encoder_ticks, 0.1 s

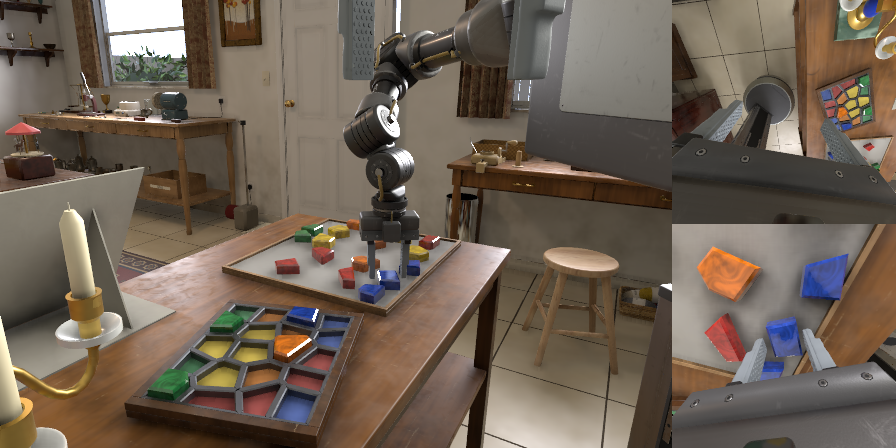R joints 72 76 -118 132 -56 -32 56, 246 -424 39, 0 0 -100, -99 15 0, 52. L joints 147 19 -124 125 -49 37 -137, 401 148 418, 0 0 -100, 49 -87 0, 110. Torso joints 785. Base. Camera 506 419 406, -17 -94 -29, -98 18 0
2868,2914,708,3552,1408,1685,2682,52,3725,2264,641,3471,1488,2474,490,110,785,0,0,2048

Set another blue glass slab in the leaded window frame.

2858,2910,707,3542,1423,1681,2671,52,3724,2263,640,3471,1488,2474,489,110,785,0,0,2048
